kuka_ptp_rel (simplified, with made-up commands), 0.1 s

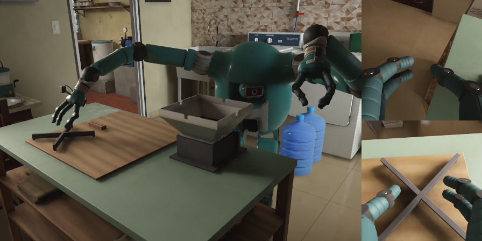R joints 109 98 -99 67 100 -33 107, 644 -665 75, 65 -23 -72, -34 -94 -1, 64, tips 0 -41 145, 12 40 146, -12 39 147. L joints 94 63 -24 101 -128 97 -48, 665 261 242, 72 3 -69, 2 -100 -3, 25, tips 0 22 145, 12 -20 146, -12 -21 147. Torso joints 366. Base. Camera 1571 212 489, -88 -34 -33, -35 94 -3

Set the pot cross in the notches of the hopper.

R: GRIP(63.2)
L: GRIP(24.5)
